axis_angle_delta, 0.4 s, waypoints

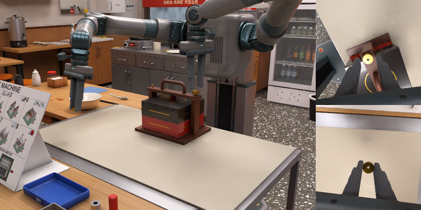R 761 -220 133, 18 -2 -98, -10 -100 0, 25. L 474 149 221, 0 0 -100, 97 -25 0, 36. Base. Camera 1533 827 517, -74 -61 -29, -63 78 -1

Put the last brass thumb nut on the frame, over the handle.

right position: -12.5 6.6 9.1; rotation: 0.00 0.04 1.00 21.6; gripper: 0.0
left position: 0.0 0.0 0.0
base: 0.0 0.0 0.0
